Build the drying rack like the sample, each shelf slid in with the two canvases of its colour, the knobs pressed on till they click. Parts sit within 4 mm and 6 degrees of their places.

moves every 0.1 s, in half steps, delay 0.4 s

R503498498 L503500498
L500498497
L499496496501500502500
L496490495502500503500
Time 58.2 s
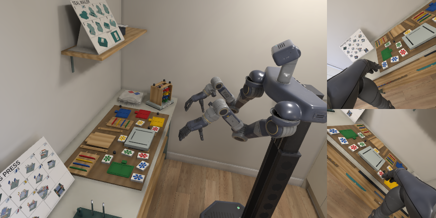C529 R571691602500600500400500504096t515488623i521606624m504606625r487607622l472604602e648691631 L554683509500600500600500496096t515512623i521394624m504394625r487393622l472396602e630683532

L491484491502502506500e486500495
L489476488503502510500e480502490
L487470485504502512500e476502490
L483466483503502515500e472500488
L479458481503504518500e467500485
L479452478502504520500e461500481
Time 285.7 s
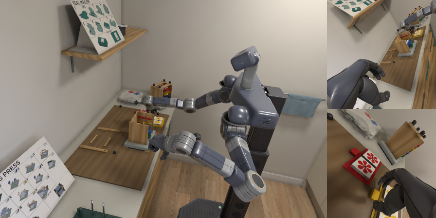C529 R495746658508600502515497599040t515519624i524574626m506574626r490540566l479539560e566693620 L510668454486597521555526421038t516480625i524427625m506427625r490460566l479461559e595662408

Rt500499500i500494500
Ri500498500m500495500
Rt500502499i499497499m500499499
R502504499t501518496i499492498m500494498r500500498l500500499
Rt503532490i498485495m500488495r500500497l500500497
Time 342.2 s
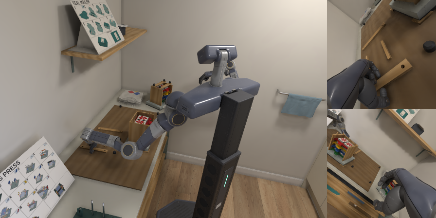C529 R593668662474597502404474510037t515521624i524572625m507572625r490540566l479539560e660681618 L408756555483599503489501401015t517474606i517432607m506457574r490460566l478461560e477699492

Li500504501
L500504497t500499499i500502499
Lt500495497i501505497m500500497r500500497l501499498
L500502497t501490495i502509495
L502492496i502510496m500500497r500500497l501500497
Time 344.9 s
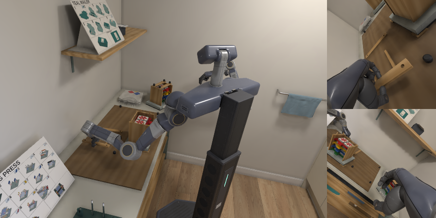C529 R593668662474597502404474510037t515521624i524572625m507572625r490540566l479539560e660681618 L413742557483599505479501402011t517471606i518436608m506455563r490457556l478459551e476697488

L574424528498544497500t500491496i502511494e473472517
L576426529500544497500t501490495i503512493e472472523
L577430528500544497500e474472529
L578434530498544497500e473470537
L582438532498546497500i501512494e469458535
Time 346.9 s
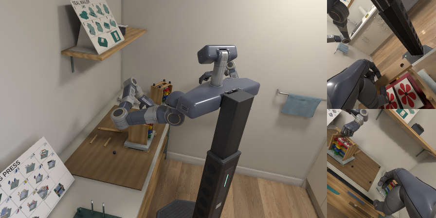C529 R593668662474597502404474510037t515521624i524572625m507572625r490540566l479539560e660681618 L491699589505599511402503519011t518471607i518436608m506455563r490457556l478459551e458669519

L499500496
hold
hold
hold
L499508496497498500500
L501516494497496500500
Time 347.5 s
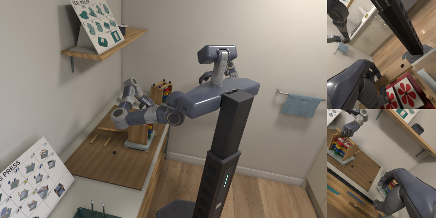C529 R593668662474597502404474510037t515521624i524572625m507572625r490540566l479539560e660681618 L490700589505599511402503519011t517471607i518436608m506455563r490457555l478458550e458669519

L501518494500496500500
L500516497
L500514497
L500512497502500499500
L500510497504500499500
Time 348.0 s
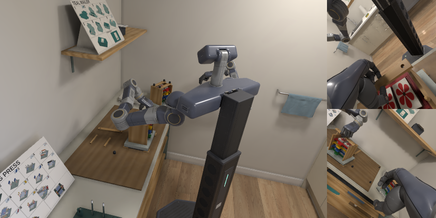C529 R593668662474597502404474510037t515521624i524572625m507572625r490540566l479539560e660681618 L490702588505599510401503517011t517471607i518436608m506455563r490457555l478458550e458670518

L500510497506500498500
L500510497506500498500
L500510497504500499500
L500510497503500500500
L499508498
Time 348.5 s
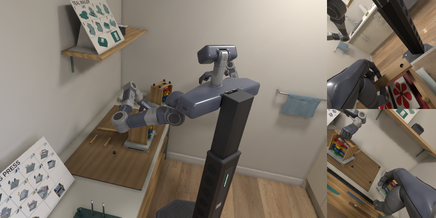C529 R593668662474597502404474510037t515521624i524572625m507572625r490540566l479539560e660681618 L490706588506599512401503517011t517471607i518436608m506455563r490457555l478458550e459673517

L499504498
L500502497
Le497494500
hold
hold
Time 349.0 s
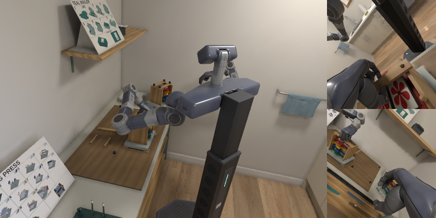C529 R593668662474597502404474510037t515521624i524572625m507572625r490540566l479539560e660681618 L490708588506599515401503517011t517471607i518436608m506455563r490457555l478458550e460675515

Lt500497499i501505498
L500500497t500499499i500502499
Lt500501500i500499500
Lt500502500i500498500
Lt500504500i500497500
Lt499505500i499496500
Li499495500m500501505r500502504l500500503
Lt500502500m500502507r500501504l500501504
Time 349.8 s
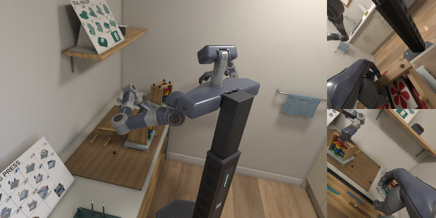C529 R593668662474597502404474510037t515521624i524572625m507572625r490540566l479539560e660682618 L490709588506599515401503517012t517472607i518435608m506455563r490457555l478458550e459674515

Lm500502507r500502507l501503506
Lm500500506r500501504l501501503
Lm500500504r500500503l501502503
Lm500500503r500500502l501501503
Lr500500502
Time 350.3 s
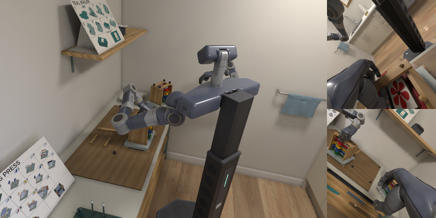C529 R593668662474597502404474510037t515521624i524572625m507572625r490540566l479539560e660682618 L490709588506599515401503517019t517477607i517429608m506456568r490458559l478458554e459674515

Lr500500502
Lr500500502l500500501
L500496497
L499476498500498500500r500501501
L491454501500492500500t500501500i500498500
L465446510500476500500
L438450520501458502500t500501500e489470485
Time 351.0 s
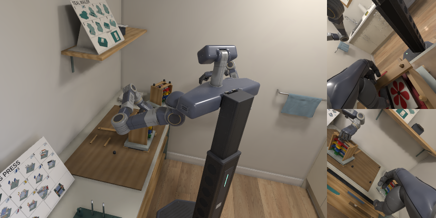C529 R593668662474597502404474510037t515521624i524572625m507572625r490540566l479539560e660682618 L490709588506599515401503517019t517477607i517429608m506457574r490459565l479461559e459674515

L422470525501446502500e492480479
L417494526501442502500e495490479
L417518528501442502500e499502481
L417534528501440502500e501510482
L418548527500440503500
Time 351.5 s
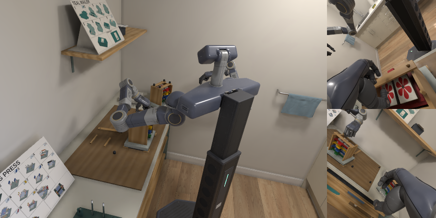C529 R593668662474597502404474510037t515521624i524572625m507572625r490540566l479539560e660681618 L483698591503599515400503499021t517478607i517427608m506457574r490460566l478461559e457669514

L418558527500442503500
L421570528501444502500
L426576527501446502500
L430580526500448503500e510522507
L432582525501450504500e509520513
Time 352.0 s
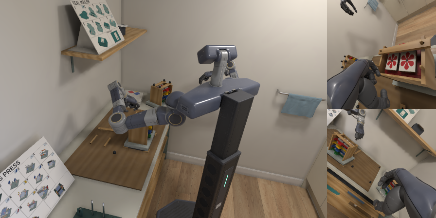C529 R593668662474597502404474510037t515521624i524572625m507572625r490540566l479539560e660682618 L460704599493599514416501446021t517478607i517427608m506457574r490460566l478461559e457670509

L432582525501452504500e511524522
L436584524500454503500e514524529
L442580522500458503500e514520537
L450570519502464503500e514518537
L468556511502476503500
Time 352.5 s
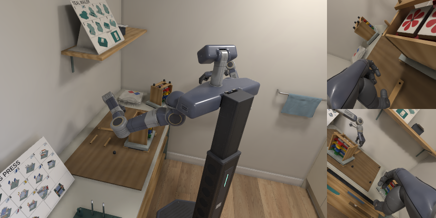C529 R593668662474597502404474510037t515521624i524572625m507572625r490540566l479539560e660681618 L438724607486599508453500412021t517478607i517427608m506457574r490460566l478461559e460677510

L485542503500488503500
L496522501
hold
hold
hold
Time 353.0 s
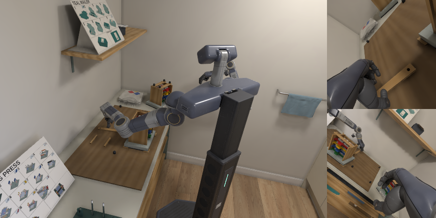C529 R593668662474597502404474510037t515521624i524572625m507572625r490540566l479539560e660681618 L423744612483599502486500401021t517478607i517427608m506457574r490460566l478461559e463682519

hold
L503500500
hold
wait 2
L503518498502492499500
L506536498504486499500
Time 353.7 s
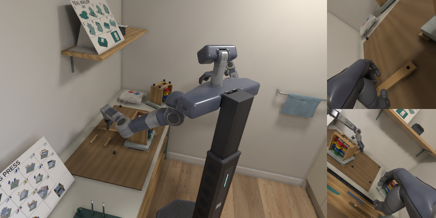C529 R593668662474597502404474510037t515521624i524572625m507572625r490540566l479539560e660682618 L423747612483598502488499401021t517478607i517427608m506457574r490460566l478461559e464683520

L506538498
L502528499t500495500i500504500
L500520497i500505500
L502512499i500505500
L500504497i500505500
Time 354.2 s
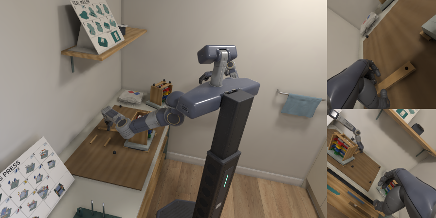C529 R593668662474597502404474510037t515521624i524572625m507572625r490540566l479539560e660682618 L423751613483599502493501400021t517478607i517427608m506457574r490460566l478461559e465685520

Li500505501
Lt501498500i501505501
Lt501497500i501505500
Lt500499500i500501500
Lt500497498i500504498m500500499r500500499l500500499
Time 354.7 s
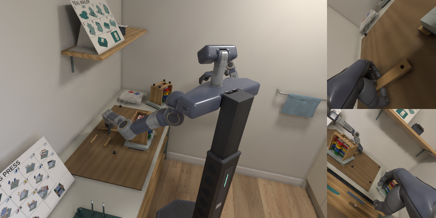C529 R593668662474597502404474510037t515521624i524572625m507572625r490540566l479539560e660681618 L424756613483598503494502400014t517474607i517433607m506457574r490460566l478461559e467687521

Lt500493496i501508496m500500497r500500497l501500497
Lt501489495i502511495
L500494497t501490496m500500497r500500497l501499497
L500482497t501489496i502512495m500500497r500500497
L500470497t500491496i502511495m500500497r500500497l501499498
L500466497t499495497i501507497m500500497r500500497l500500498
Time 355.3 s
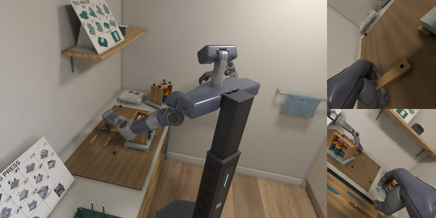C529 R593668662474597502404474510037t515521624i524572625m507572625r490540566l479539560e660682618 L424756613483598503494502400010t517471606i518436607m506457573r490460565l478461558e467687521

L500476497t499496498i501506498m500500497r500500497l500500498e490484497
Lm500500497l500500498e493488500
L500496497t500496498m500500497r500499498l500499498
Lm500499498r500499498
hold
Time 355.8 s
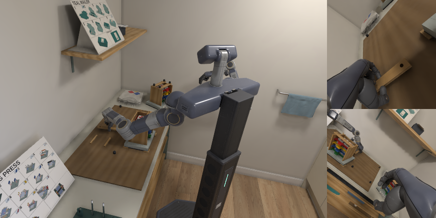C529 R593668662474597502404474510037t515521624i524572625m507572625r490540566l479539560e660681618 L423751613483598502494501400010t518471607i518436608m506457568r490460560l479460554e466686519

L502496499
L505478496500504500500i501507497m500499499r500499499l500499499
L510456493500508500500
L517432490499516498500
L525416487499524498500r499498499
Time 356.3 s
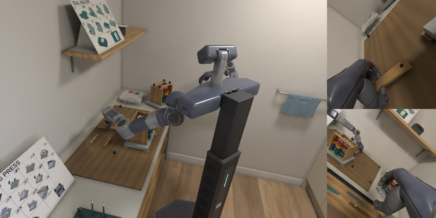C529 R593668662474597502404474510037t515521624i524572625m507572625r490540566l479539560e660682618 L423750613483598502494501400010t518471607i518436608m506456564r490459557l478459552e465684519

L533406484499530498500
L539404482499536498500t500494497i502508496e481462484
L544404478498540497500t500493497i502509495e482458489
L548408478499544496500t500492496i502511494e485462496
L552412477499550496500t500491496
